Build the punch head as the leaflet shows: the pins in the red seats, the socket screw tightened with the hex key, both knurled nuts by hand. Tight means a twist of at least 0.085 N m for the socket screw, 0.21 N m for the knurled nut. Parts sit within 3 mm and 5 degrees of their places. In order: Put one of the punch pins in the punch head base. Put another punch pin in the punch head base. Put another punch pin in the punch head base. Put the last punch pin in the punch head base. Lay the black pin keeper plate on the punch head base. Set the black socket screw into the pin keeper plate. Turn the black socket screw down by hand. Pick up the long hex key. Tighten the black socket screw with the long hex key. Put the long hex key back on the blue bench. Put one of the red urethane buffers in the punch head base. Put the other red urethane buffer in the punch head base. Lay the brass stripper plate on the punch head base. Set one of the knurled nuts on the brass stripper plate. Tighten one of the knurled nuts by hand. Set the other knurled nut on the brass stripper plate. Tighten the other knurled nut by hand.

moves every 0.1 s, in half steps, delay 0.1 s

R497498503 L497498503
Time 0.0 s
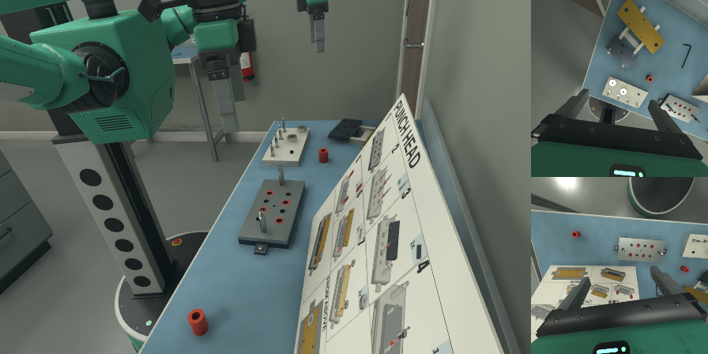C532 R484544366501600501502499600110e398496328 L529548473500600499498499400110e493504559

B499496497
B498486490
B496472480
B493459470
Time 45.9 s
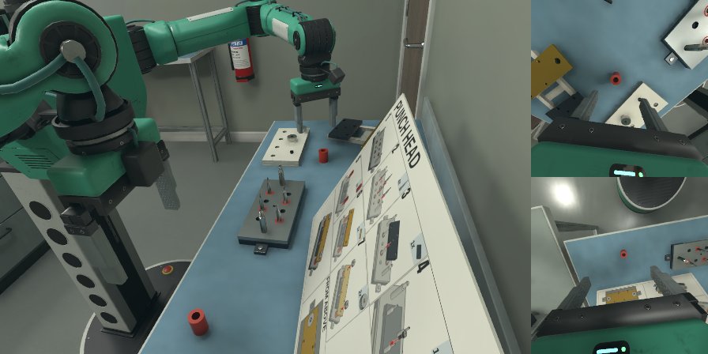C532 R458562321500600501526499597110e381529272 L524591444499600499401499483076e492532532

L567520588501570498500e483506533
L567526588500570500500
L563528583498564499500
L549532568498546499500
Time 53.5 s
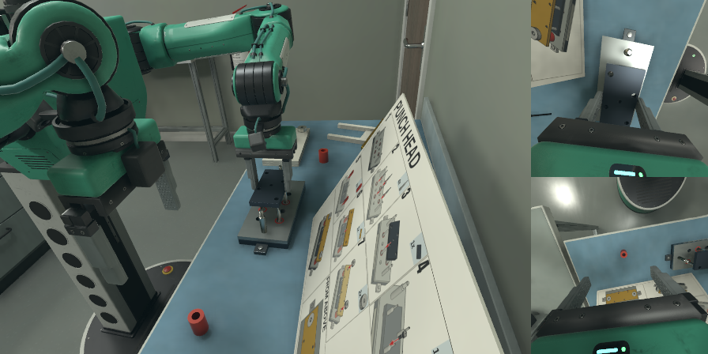C532 R458562321500600501526499597110e381529272 L492597388499600499404500527060e500534481

L497506503
L499506502
L499506502
L499506502
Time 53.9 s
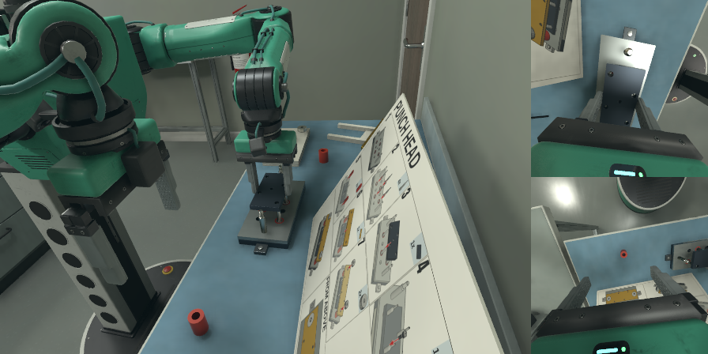C532 R458562321500600501526499597110e381529272 L491599388499600499404500527060e500535481

L497506503
L497504503
L497504503
L499506502
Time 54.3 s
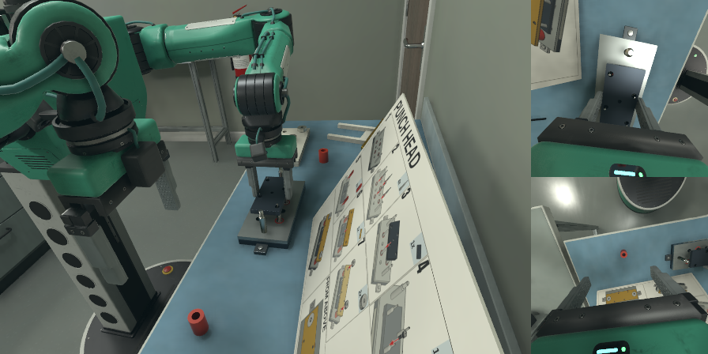C532 R458562321500600501526499597110e381529272 L491601388499600499404500527060e500536481

L499506502
L497506503
L497506503
L499506502
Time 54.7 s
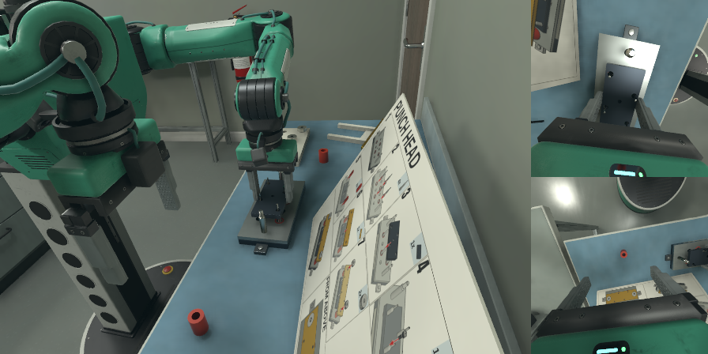C532 R458562321500600501526499597110e381529272 L491603388499600499404500527060e500538481

L499504502
L499504502
L499506504
L499506504
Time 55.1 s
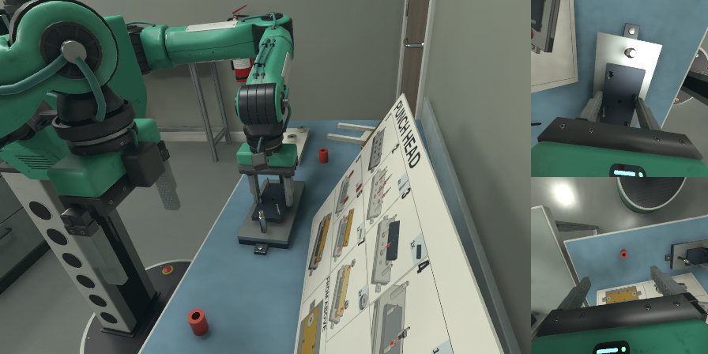C532 R458562321500600501526499597110e381529272 L491606388499600499404500527060e500539481

L499506502
L499502502
hold
hold
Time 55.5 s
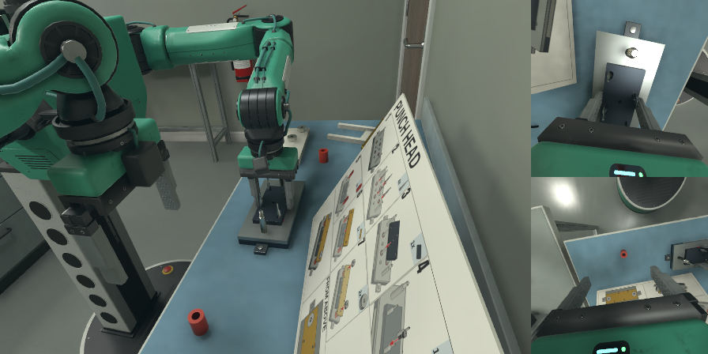C532 R458562321500600501526499597110e381529272 L491607388499600499404500527060e500540481

L497502503500500500510
hold
hold
hold
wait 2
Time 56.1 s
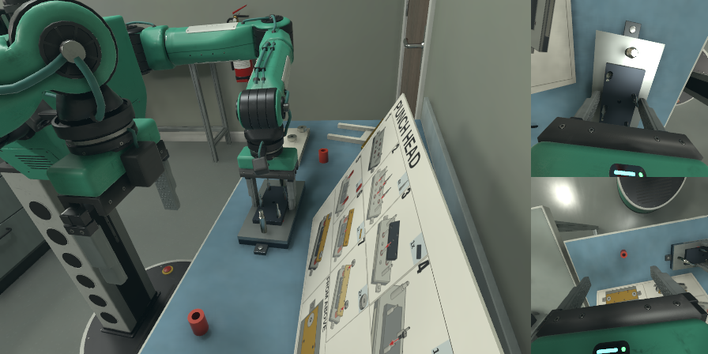C532 R458562321500600501526499597110e381529272 L491608388499600499404500527070e500540481

L499478502
L499452502500498500500e501472498
L500418503500496500500e500454503
Re503502500 L499396507500488500460e498442506
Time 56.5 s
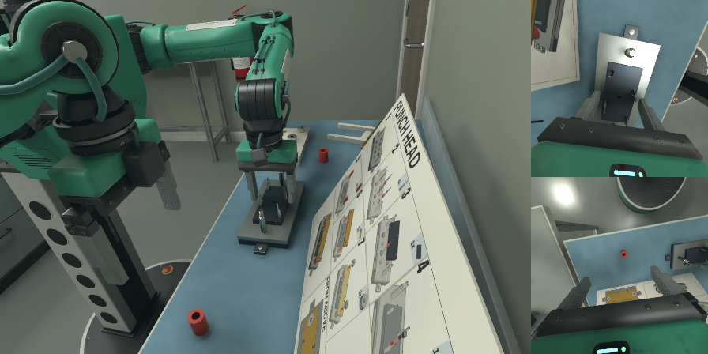C532 R458562321500600501526499597110e381529272 L491601388499600499403500526070e500538481

L500388518500470500460
L504390532501454498460
L511400554501442498475
L514418575500438500500
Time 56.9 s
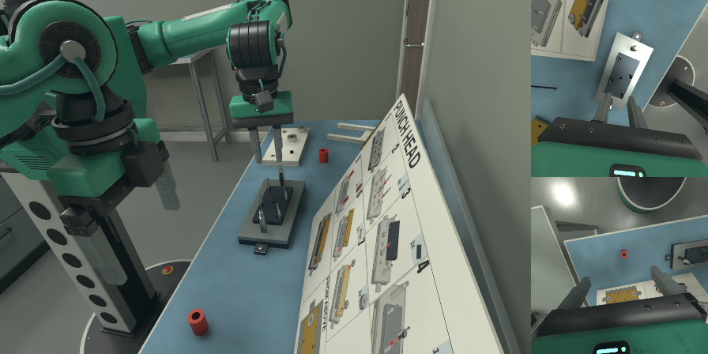C532 R458562321500600501526499597110e381529272 L492581391500600499400500507030e500525485

L520440593500438500500e491466587
L523466606502440501500e488476597
L523492612502440501500
L523514612502438501500
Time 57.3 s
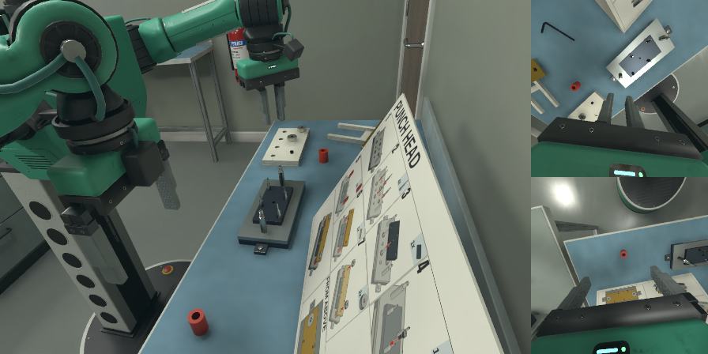C532 R458562321500600501526499597110e381529272 L497568412500600499409500458022e498518503

L521534608502438501500
L519550601503438500500
L517566591503438500500e476528577
L516580580500440500500e476532569
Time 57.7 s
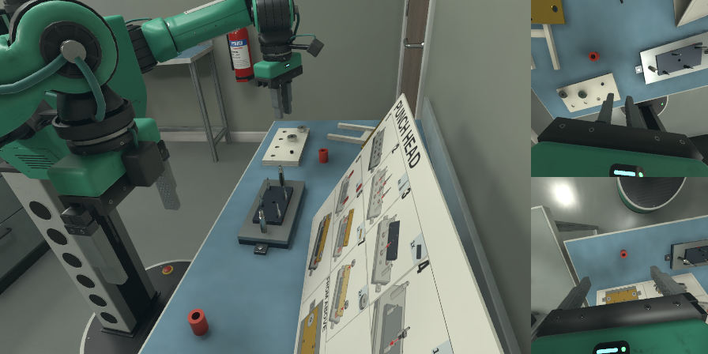C532 R458562321500600501526499597110e381529272 L503577434500600500437500422022e494521524

L513590561500446500500
L508596546500452500500
L504584527500470500500
L501564511500488500500
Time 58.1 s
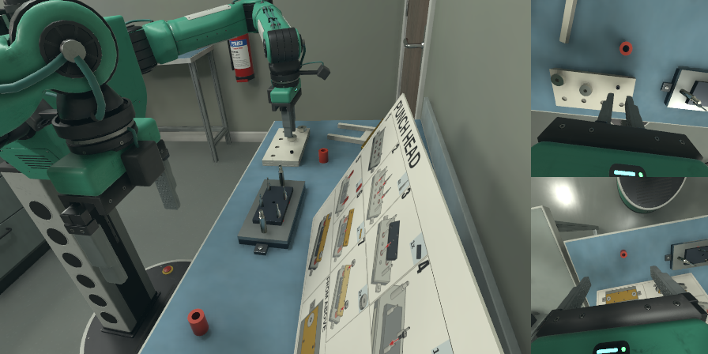C532 R458562321500600501526499597110e381529272 L505596445500600500471500404022e490529536

L499540502
L497522500
L499508502
L499502502
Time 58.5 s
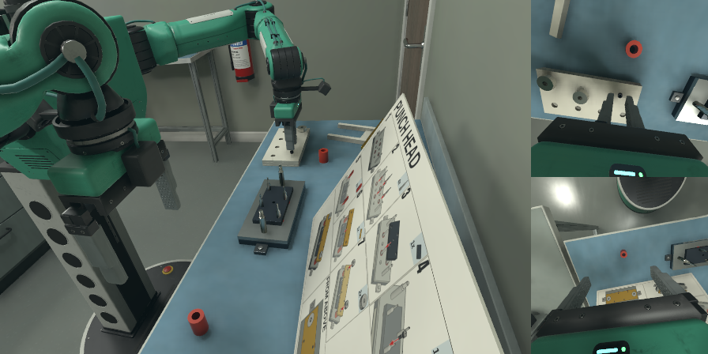C532 R458562321500600501526499597110e381529272 L506604446499600500473500404022e490535537

L499500502
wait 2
L497510500
L497520500501498498500
L497520500
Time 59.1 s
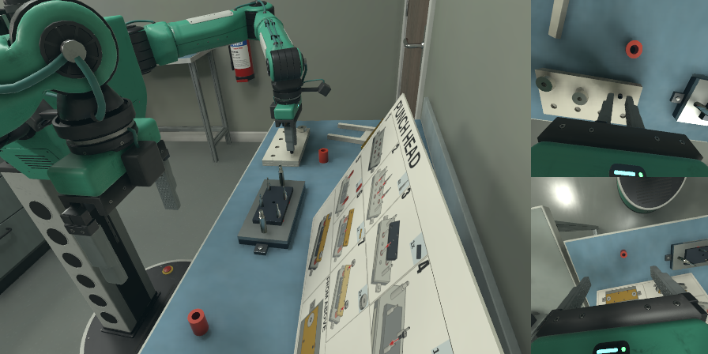C532 R458562321500600501526499597110e381529272 L506605446500600500473500404022e490535537

L499512502
L499506502
hold
hold
